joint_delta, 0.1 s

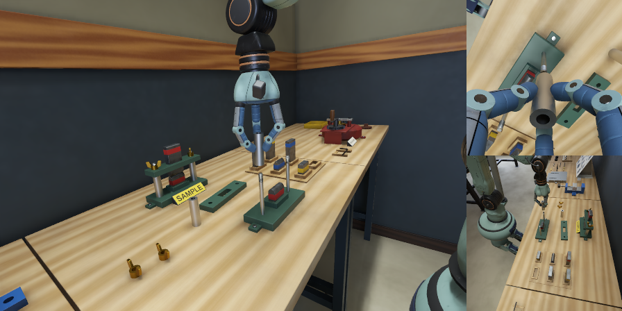R joints 0 -7 116 1 61 -7, 340 1 1039, -1 1 -100, 99 10 0, 15, tips 0 -16 146, 13 8 145, -13 7 145. Torso joints 208. Base. Camera 81 411 1160, 60 -75 -28, -79 -61 -9

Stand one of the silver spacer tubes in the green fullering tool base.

R498505502496498504486t500519489i480485486m520485486 B500500500
